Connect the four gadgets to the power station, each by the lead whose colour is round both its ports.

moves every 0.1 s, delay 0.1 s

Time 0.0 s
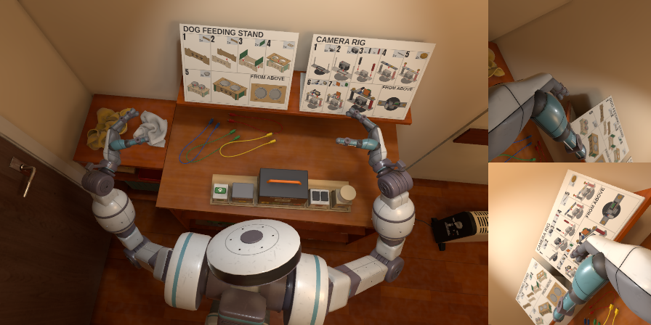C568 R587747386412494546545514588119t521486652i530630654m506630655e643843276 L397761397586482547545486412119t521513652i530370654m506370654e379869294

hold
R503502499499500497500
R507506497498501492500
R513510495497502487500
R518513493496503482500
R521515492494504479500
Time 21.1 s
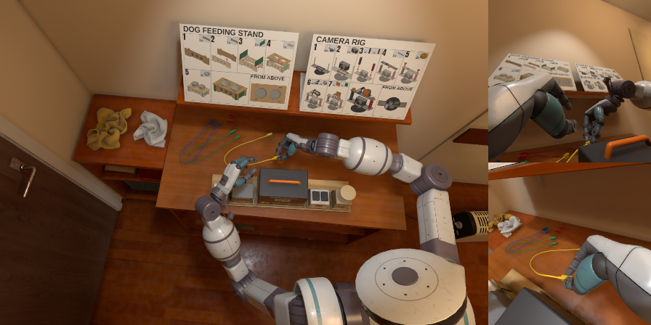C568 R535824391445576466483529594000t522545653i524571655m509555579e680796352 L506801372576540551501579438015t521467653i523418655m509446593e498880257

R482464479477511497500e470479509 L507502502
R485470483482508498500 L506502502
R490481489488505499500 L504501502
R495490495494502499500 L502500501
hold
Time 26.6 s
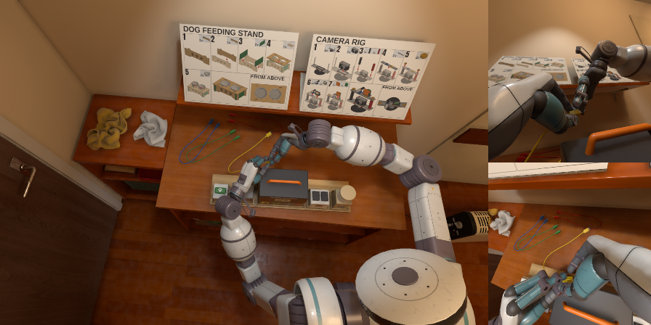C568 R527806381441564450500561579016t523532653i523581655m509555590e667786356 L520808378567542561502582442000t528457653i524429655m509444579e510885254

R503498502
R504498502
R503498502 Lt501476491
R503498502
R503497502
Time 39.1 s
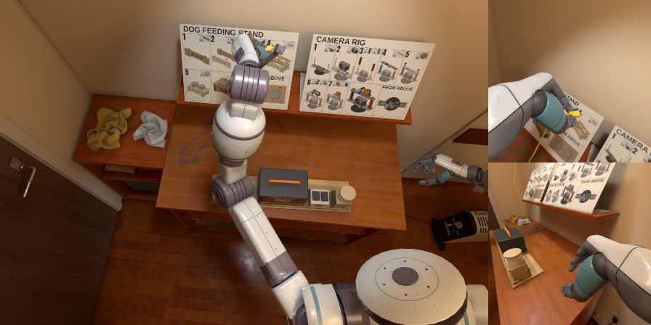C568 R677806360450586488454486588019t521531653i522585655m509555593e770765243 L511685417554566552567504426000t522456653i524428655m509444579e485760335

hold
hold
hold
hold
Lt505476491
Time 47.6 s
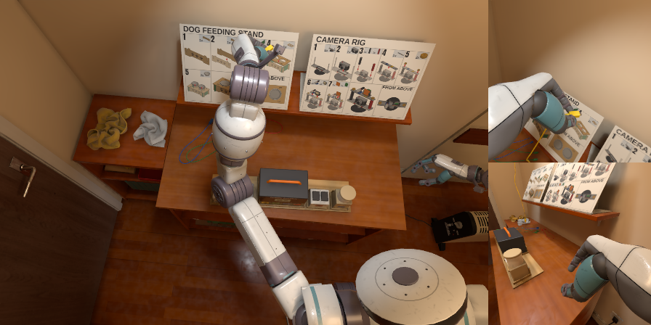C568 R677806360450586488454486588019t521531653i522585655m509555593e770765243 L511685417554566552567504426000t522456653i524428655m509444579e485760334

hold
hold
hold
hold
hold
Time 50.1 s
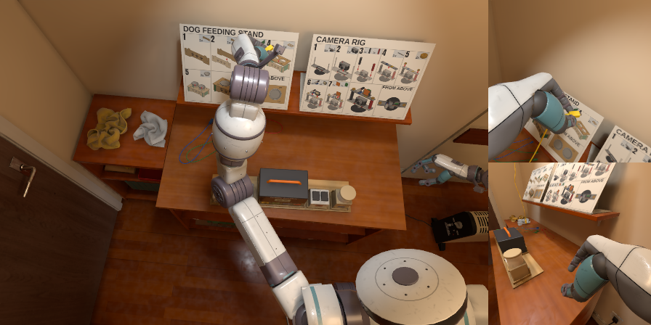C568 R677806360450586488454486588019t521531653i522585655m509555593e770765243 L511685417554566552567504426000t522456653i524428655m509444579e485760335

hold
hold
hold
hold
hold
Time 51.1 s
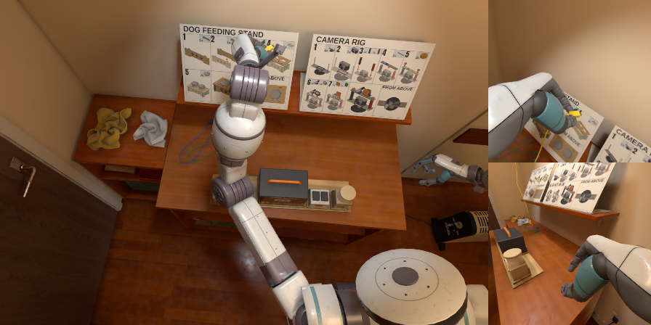C568 R677806360450586488454486588019t521531653i522585655m509555593e770765243 L511685417554566552567504426000t522456653i524428655m509444579e485760334

hold
hold
hold
hold
hold
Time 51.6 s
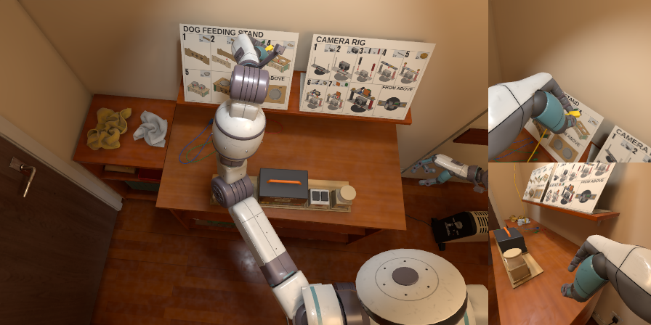C568 R677806360450586488454486588019t521531653i522585655m509555593e770765243 L511685417554566552567504426000t522456653i524428655m509444579e485760334

hold
hold
hold
hold
hold
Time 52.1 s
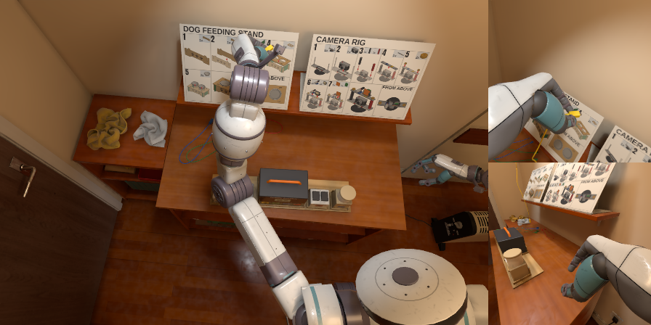C568 R677806360450586488454486588019t521531653i522585655m509555593e770765243 L511685417554566552567504426000t522456653i524428655m509444579e485760334

hold
hold
hold
hold
hold
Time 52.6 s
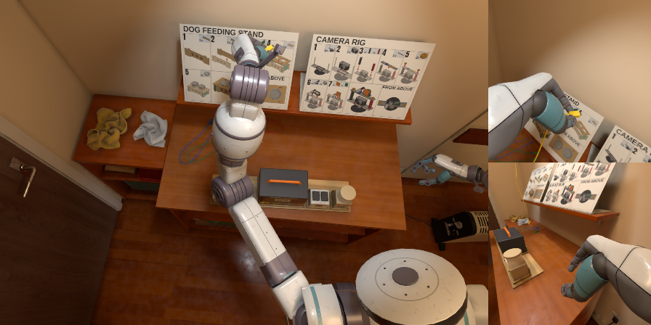C568 R677806360450586488454486588019t521531653i522585655m509555593e770765243 L511685417554566552567504426000t522456653i524428655m509444579e485760335

hold
hold
hold
hold
hold
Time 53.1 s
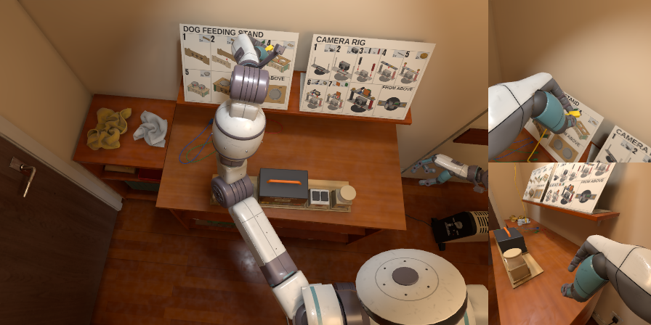C568 R677806360450586488454486588019t521531653i522585655m509555593e770765243 L511685417554566552567504426000t522456653i524428655m509444579e485760334

hold
hold
hold
hold
hold
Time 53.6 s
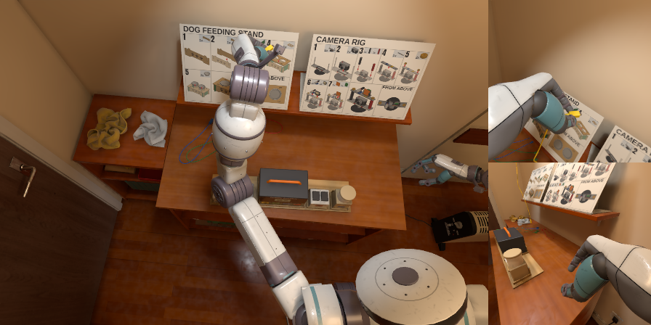C568 R677806360450586488454486588019t521531653i522585655m509555593e770765243 L511685417554566552567504426000t522456653i524428655m509444579e485760334

hold
hold
hold
hold
hold
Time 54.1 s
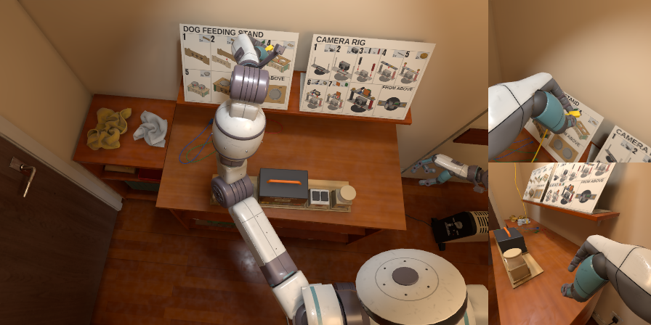C568 R677806360450586488454486588019t521531653i522585655m509555593e770765243 L511685417554566552567504426000t522456653i524428655m509444579e485760335

hold
hold
hold
hold
hold
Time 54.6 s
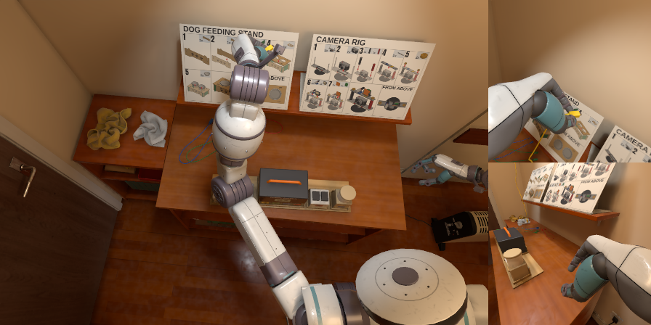C568 R677806360450586488454486588019t521531653i522585655m509555593e770765243 L511685417554566552567504426000t522456653i524428655m509444579e485760334

hold
hold
hold
hold
hold
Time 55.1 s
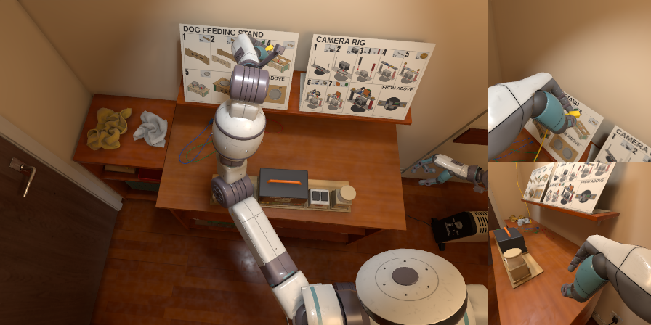C568 R677806360450586488454486588019t521531653i522585655m509555593e770765243 L511685417554566552567504426000t522456653i524428655m509444579e485760334

hold
hold
hold
hold
hold
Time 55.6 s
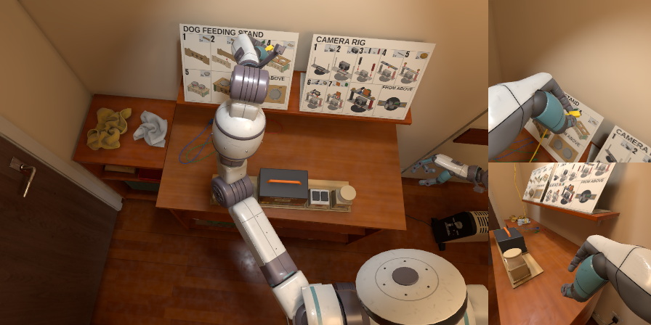C568 R677806360450586488454486588019t521531653i522585655m509555593e770765243 L511685417554566552567504426000t522456653i524428655m509444579e485760335

hold
hold
hold
hold
hold
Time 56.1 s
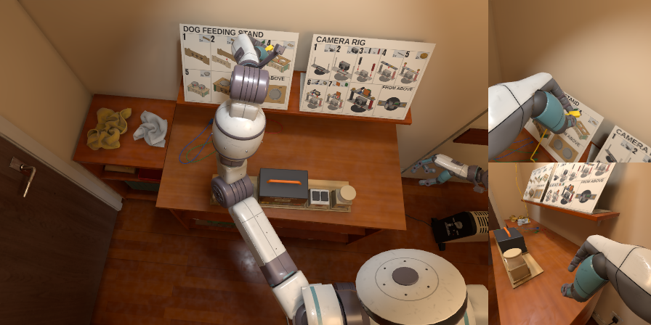C568 R677806360450586488454486588019t521531653i522585655m509555593e770765243 L511685417554566552567504426000t522456653i524428655m509444579e485760334

hold
hold
hold
hold
hold
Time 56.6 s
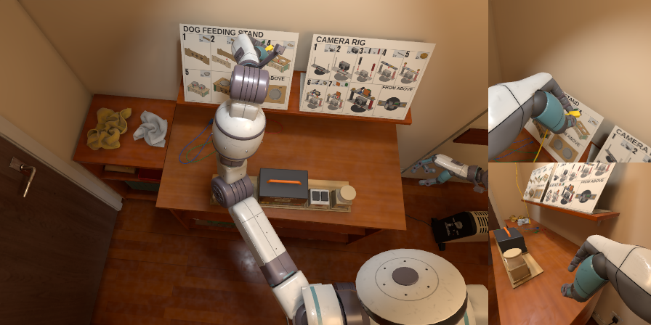C568 R677806360450586488454486588019t521531653i522585655m509555593e770765243 L511685417554566552567504426000t522456653i524428655m509444579e485760334

hold
hold
hold
hold
hold
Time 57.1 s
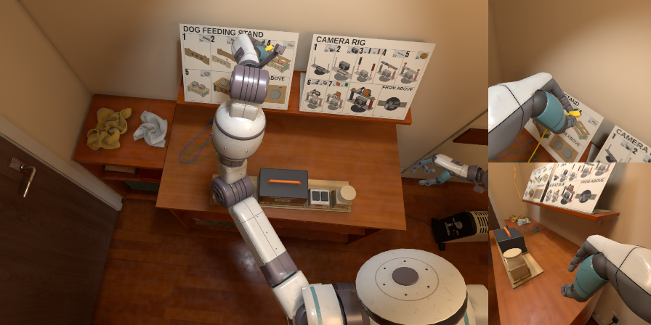C568 R677806360450586488454486588019t521531653i522585655m509555593e770765243 L511685417554566552567504426000t522456653i524428655m509444579e485760335

hold
hold
hold
hold
hold
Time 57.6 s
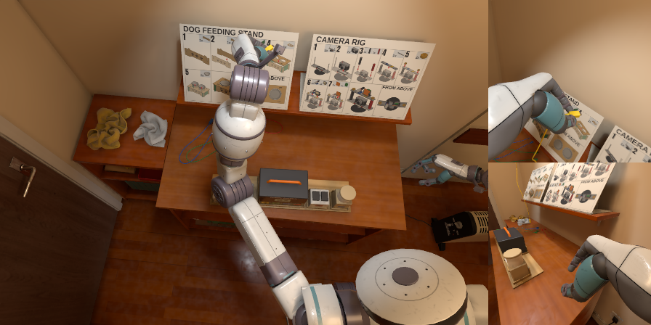C568 R677806360450586488454486588019t521531653i522585655m509555593e770765243 L511685417554566552567504426000t522456653i524428655m509444579e485760334

hold
hold
hold
hold
hold
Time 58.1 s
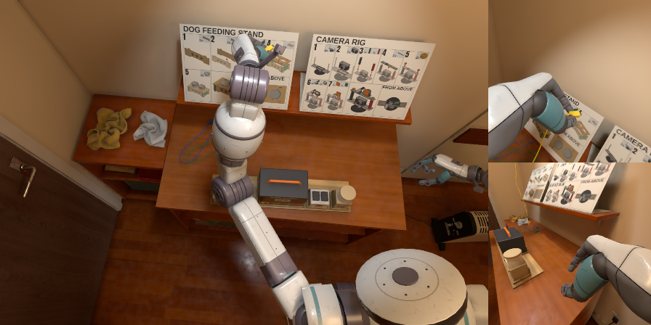C568 R677806360450586488454486588019t521531653i522585655m509555593e770765243 L511685417554566552567504426000t522456653i524428655m509444579e485760335

hold
hold
hold
hold
hold
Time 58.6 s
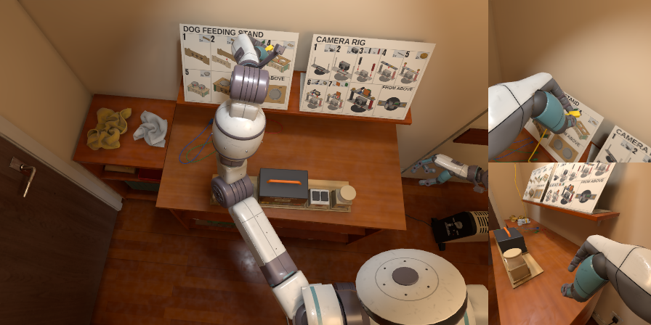C568 R677806360450586488454486588019t521531653i522585655m509555593e770765243 L511685417554566552567504426000t522456653i524428655m509444579e485760334

hold
hold
hold
hold
hold
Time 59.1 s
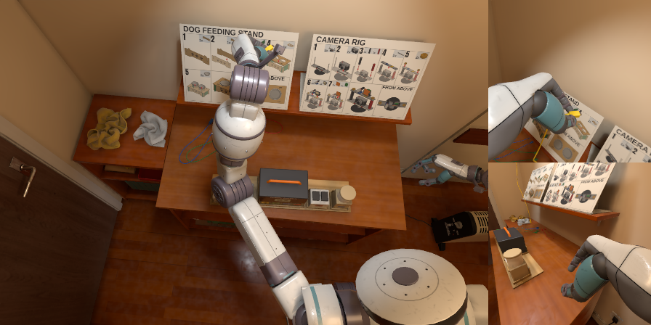C568 R677806360450586488454486588019t521531653i522585655m509555593e770765243 L511685417554566552567504426000t522456653i524428655m509444579e485760334

hold
hold
hold
hold
hold
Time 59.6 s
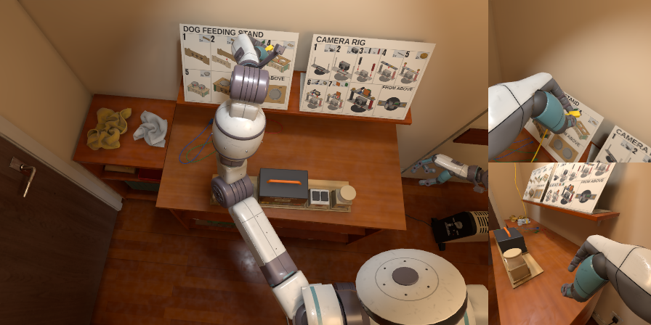C568 R677806360450586488454486588019t521531653i522585655m509555593e770765243 L511685417554566552567504426000t522456653i524428655m509444579e485760335

hold
hold
hold
hold
hold
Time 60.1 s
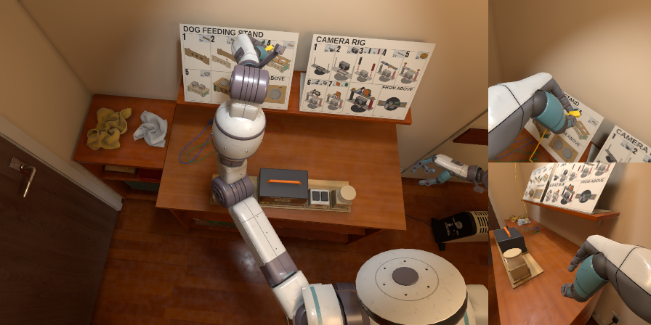C568 R677806360450586488454486588019t521531653i522585655m509555593e770765243 L511685417554566552567504426000t522456653i524428655m509444579e485760334

hold
hold
hold
hold
hold
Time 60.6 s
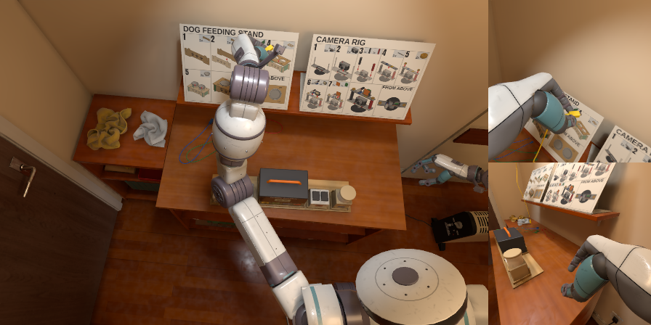C568 R677806360450586488454486588019t521531653i522585655m509555593e770765243 L511685417554566552567504426000t522456653i524428655m509444579e485760334

hold
hold
hold
hold
hold
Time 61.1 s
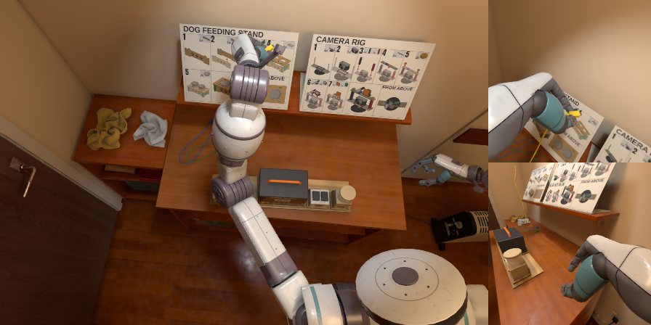C568 R677806360450586488454486588019t521531653i522585655m509555593e770765243 L511685417554566552567504426000t522456653i524428655m509444579e485760335

hold
L502500500
Rt500497500i500503500 L504500499500501500500
L509501499
L512502498500501500500
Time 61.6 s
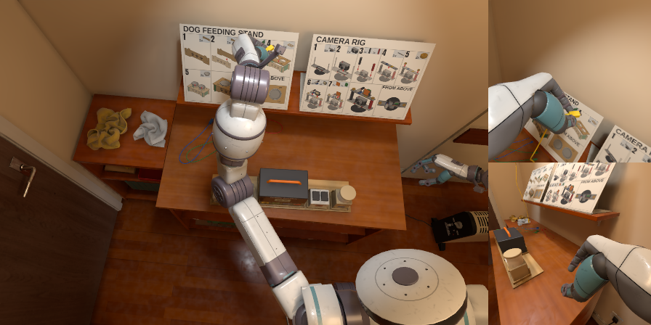C568 R677806360450586488454486588020t521530653i522586655m509555593e770765243 L511685417554566552567504426000t522456653i524428655m509444579e486760335

L517503498500501500500e498500499
L521503497500502500500e492498495
R500500500e500504501 L525503496e488495492
L529503495500502500500e490495493
L534505495500503500500e493495495
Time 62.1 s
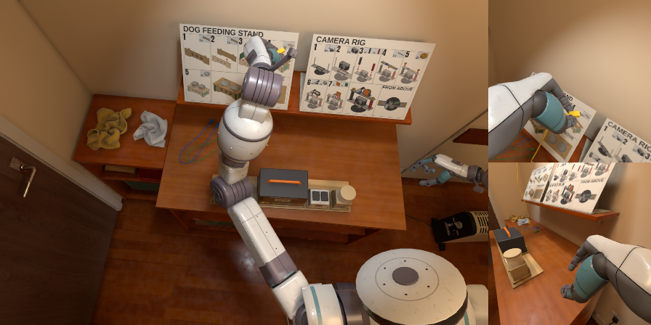C568 R677806360450586488454486588023t521528653i523588655m509555593e770766243 L522687415555566551565504424000t522456653i524428655m509444579e483759333

L540506494500504500500e499497499
L544507494500504500500e505499503
L547507493500504500500e504496502
L552507493500504500500e508494504
L555508491500504500500e514498508
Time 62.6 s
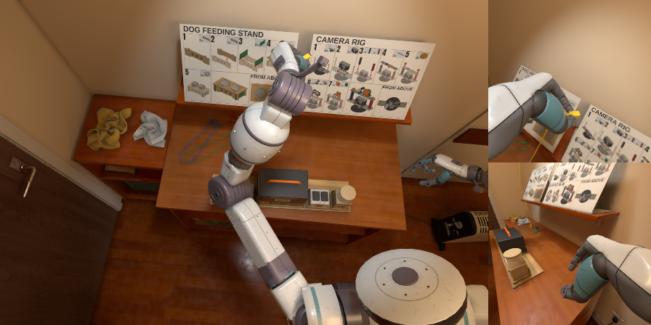C568 R677806360450586488454486588023t521528653i523588655m509555593e770766243 L541690412557566548561505421000t522456653i524428655m509444579e483758333

L557508491501505500500e521498512
L558509492500505500500e514494507
L558508493500505500500e516490507
L557508491500505500500e521495510
L557508491501505500500e527499513
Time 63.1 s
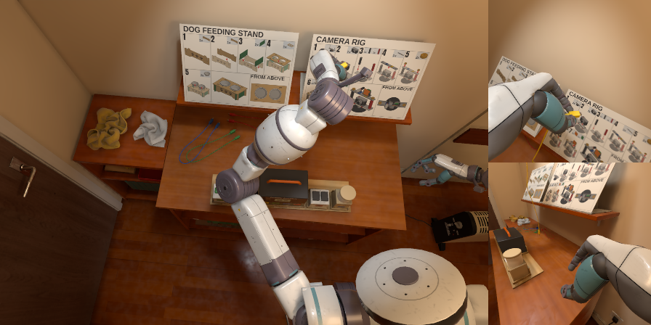C568 R677806360450586488454486588023t521528653i523588655m509555593e770766243 L570694408560566545556505417000t522456653i524428655m509444579e491755337

L558508492501504500500e531499514
L559508492500504500500e532497513
L558509492500505500500
L558508491501505500500
L557508491501505500500
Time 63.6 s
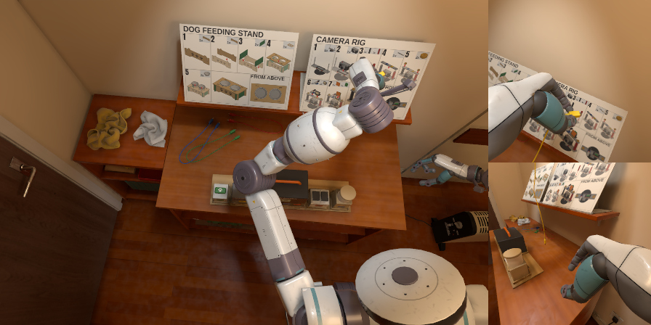C568 R677806360450586488454486588023t521528653i523588655m509555593e770766243 L599698403563566541549506413000t522456653i524428655m509444579e506754343

Re500500500 L558508492500505500500e528489506
L558508492500504500500e515475499
L558508491500504500500e508463494
L557508490501504500500e513467495
L556508491501505500500e524480500
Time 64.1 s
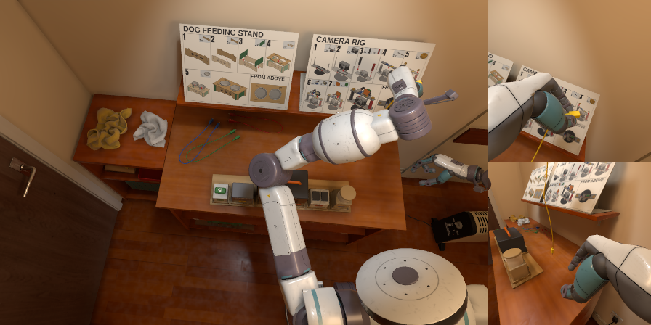C568 R677806360450586488454486588023t521528653i523588655m509555593e770766243 L629702399566566536543507410000t522456653i524428655m509444579e519745345

R499501501500500499500 L556509493500505500500e534491504
R493503505502501495500 L554508494500504499500
R484506507504503489500 L550509493501504499500
R474508511506505483500 L543509493
R468510513507506480500 L537511494501503500500e526500502
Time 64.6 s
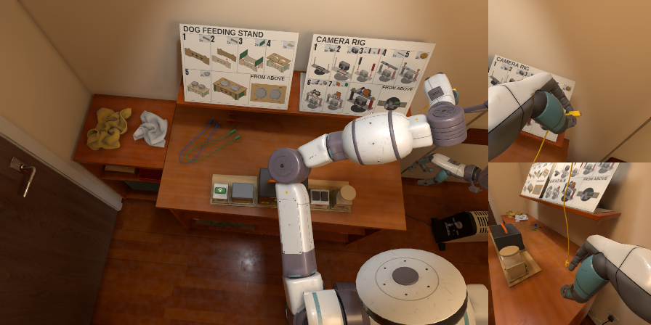C568 R674808362459591492455488589023t521528653i523588655m509555593e770769250 L659707394569565532535508407000t522456653i524428655m509444579e538740347

R465511516508506477500 L532513496500503500500
R465512517509506476500 L529515497
R464512518510507475500 L524516497500502499500
R463514518509507475500 L520515497
R462514518508506475500 L515512498501501500500e506500500
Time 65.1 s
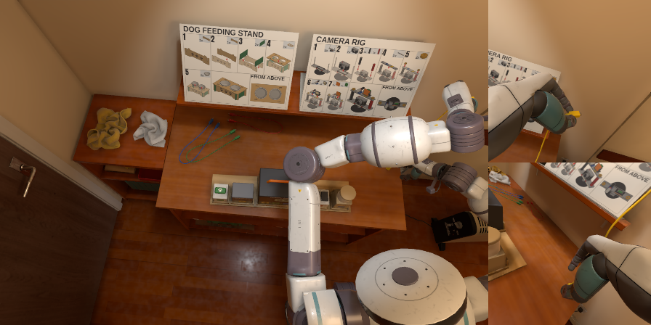C568 R660814369493600505460492591023t521528653i523588655m509555593e765780273 L673713391570566529532509406000t522456653i524428655m509444579e546742347

R463514518508505475500 L511509498e503492498
R470516515508505474500 L507505498500501500500e497489497
R481520512507505474500 L505504498e497493498
R502524508506504475500 Le496493498
R523530503505504476500
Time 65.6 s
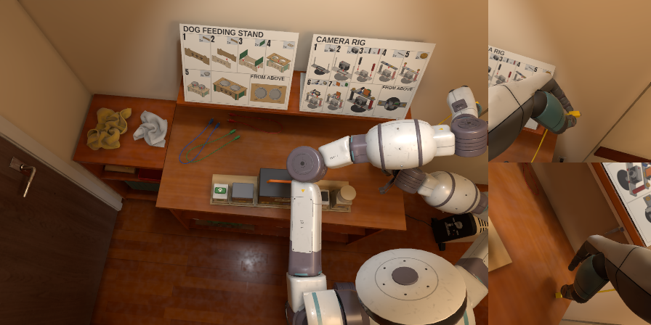C568 R647821378535592516466496594023t521528653i523588655m509555593e745793310 L679717391570565529531509405000t522456653i524428655m509444579e548739347

R532528499504503481500
R529522498503502486500
R518513499502501492500
hold
hold
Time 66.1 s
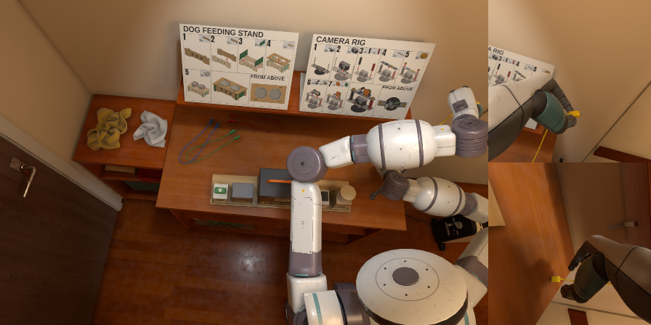C568 R659832379560577520470500595023t521528653i523588655m509555593e744796310 L679717390570565529530509405000t522456653i524428655m509444579e547738346

hold
hold
hold
hold
hold
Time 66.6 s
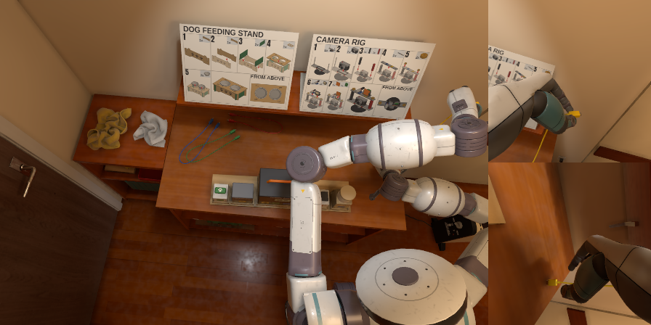C568 R659832379561577520470500595023t521528653i523588655m509555593e744797310 L679717390570565529530509405000t522456653i524428655m509444579e547738346

hold
hold
hold
hold
hold
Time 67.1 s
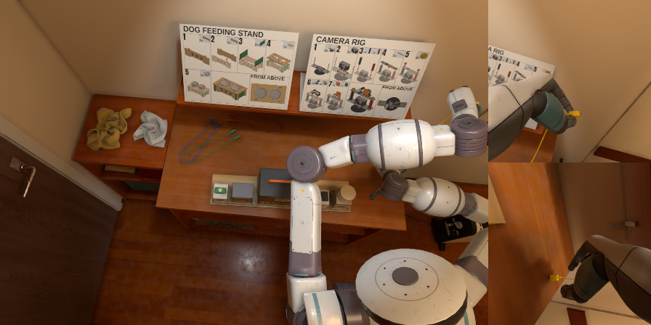C568 R659832379561577520470500595023t521528653i523588655m509555593e744797310 L679717390570565529530509405000t522456653i524428655m509444579e547738346

hold
hold
hold
hold
hold
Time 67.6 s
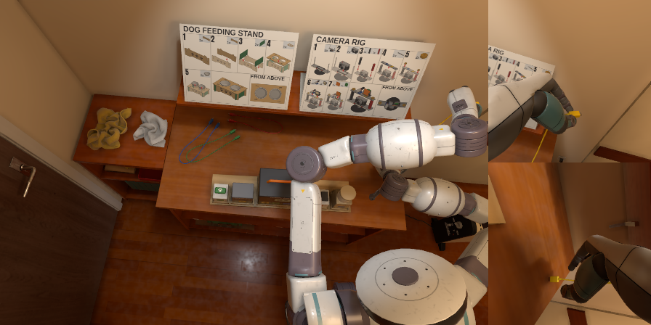C568 R659832379561577520470500595023t521528653i523588655m509555593e744797310 L679717390570565529530509405000t522456653i524428655m509444579e547738346

hold
hold
R501502500500498499500 L500500500498500500500
R502504500500496499500 L500500501497500499500
R504506500500495500500 L500500501495500498500
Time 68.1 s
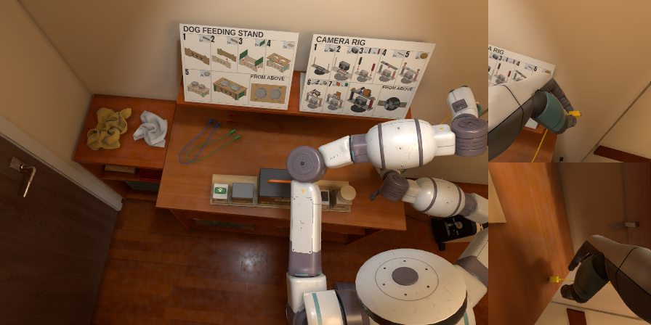C568 R660833379561576521468500595023t521528653i523588655m509555593e744796309 L679718390570566528530507405000t522456653i524428655m509444579e547738346

R504507501500493501500 L500499501493500498500
R505509502500492500500 L500499501492501498500
R506510502500491500500 L500500501491501498500e499494498
R506511502500490500500e514493481 L500501501490501498500e496488497
R506510501500490500500 L499499502490500497500
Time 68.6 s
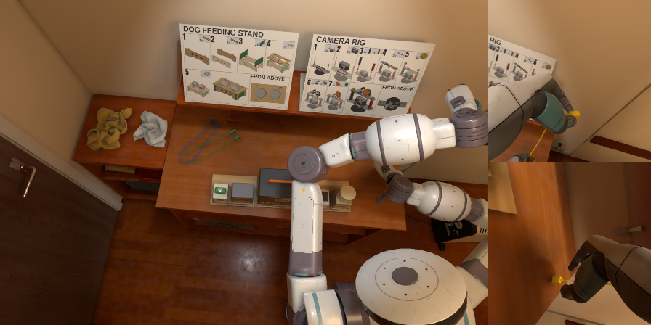C568 R662837380558576528456500590023t521528653i523588655m509555593e749796303 L679718391573566518530494405000t522456653i524428655m509444579e548739346

R505508501500491500500 L499499501491500498500
R505509500500493501500 L499501502492500498500
R505507501500494501500 L500500502494501499500
R503506501500495501500 L500501501495501499500
R502502501500497500500 L500500500
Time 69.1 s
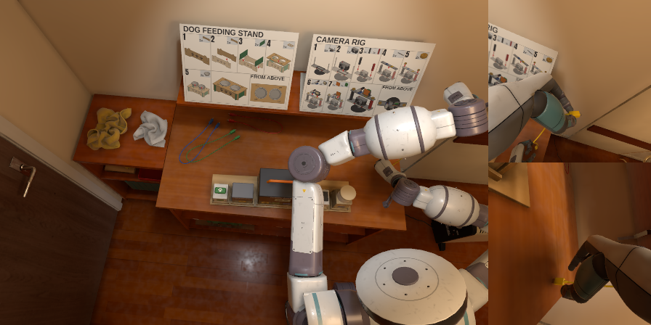C568 R664841381554577536444500583023t521528653i523588655m509555593e755793294 L679718391575565509528480406000t522456653i524428655m509444579e549738346

R500501500
hold
hold
hold
hold
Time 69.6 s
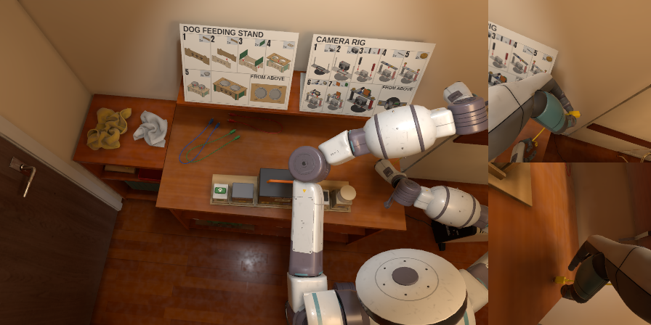C568 R664842381553576537443500582023t521528653i523588655m509555593e755793293 L679718391575565507528478407000t522456653i524428655m509444579e549738346

hold
hold
hold
hold
hold
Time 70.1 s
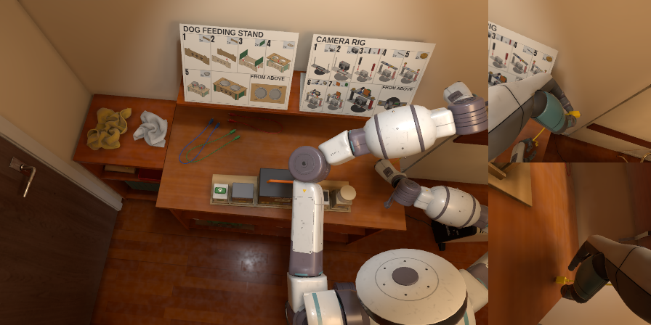C568 R664842381553577536443500582023t521528653i523588655m509555593e755793293 L679718391575565508528478407000t522456653i524428655m509444579e549738346

hold
hold
hold
hold
hold
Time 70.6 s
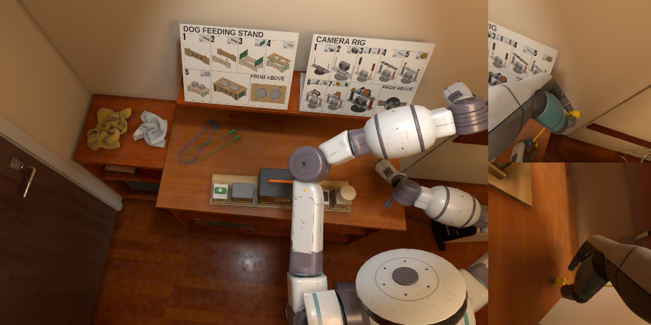C568 R664842381553577536443500582023t521528653i523588655m509555593e755793293 L679718391575565508528478407000t522456653i524428655m509444579e549738346

hold
hold
hold
hold
hold
R503504501500495500500
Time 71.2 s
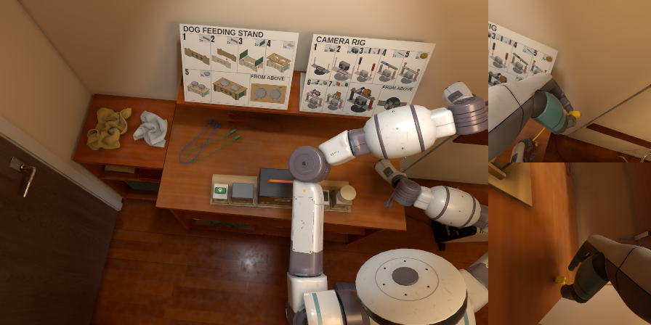C568 R664842381553577536443500582023t521528653i523588655m509555593e755793293 L679718391575565508528478407000t522456653i524428655m509444579e549738346

R507508503500490500500
R510512503500486500500
R510513503500486500500
R509511502500488500500
R507508502500491501500
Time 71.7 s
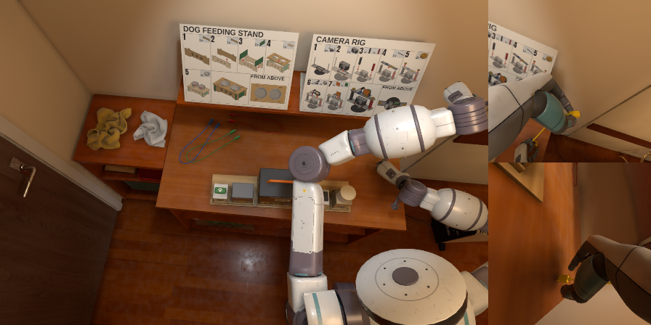C568 R667846382547576545431501572023t521528653i523588655m509555593e760790285 L679718391575565507528478407000t522456653i524428655m509444579e549738346

R503504501500495501500
R501502501
R499500500500499500500
R500500500
hold
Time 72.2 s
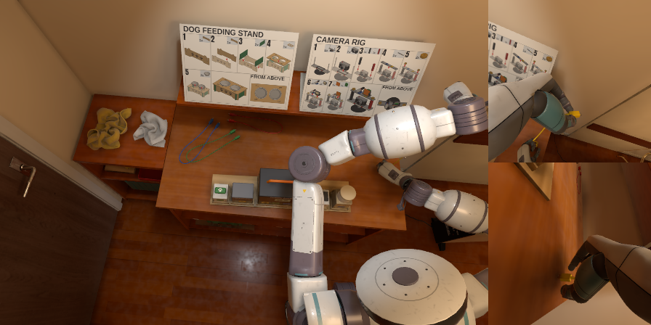C568 R668848383542577548425500566023t521528653i523588655m509555593e762789280 L679718391575565508528478407000t522456653i524428655m509444579e549738346

hold
hold
hold
R500501500500501500500t500501500i500499500
R500502502500507500500t500504500i500496500
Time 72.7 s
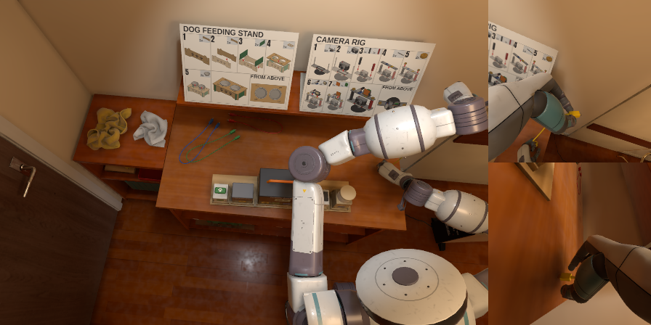C568 R669848383542577548425500566023t521528653i523588655m509555593e762789280 L679718391575565508528478407000t522456653i524428655m509444579e549738346

R500502504500512500500t500505500i500495500
R500502504500510500500t500505500i500494500
Rt500504500i501494500
Rt500504500i501494500
Rt500504500i501494500
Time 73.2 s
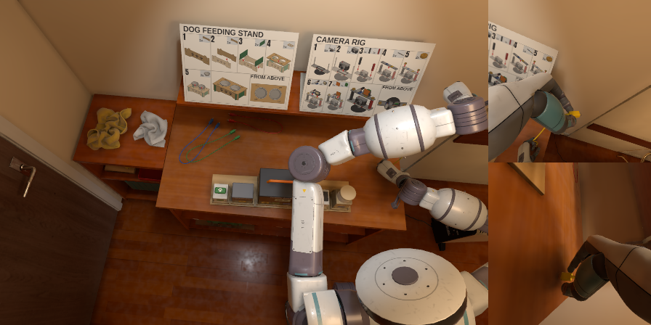C568 R669849384548577543433500574014t521534653i523581655m509555593e760792285 L679718391575565507528478407000t522456653i524428655m509444579e549738346

R500499500t500504500i500495500
Rt500504500i500495500
Rt500504500i501495500
Rt499500500i500498500
Rt501509498i502490497m500500499
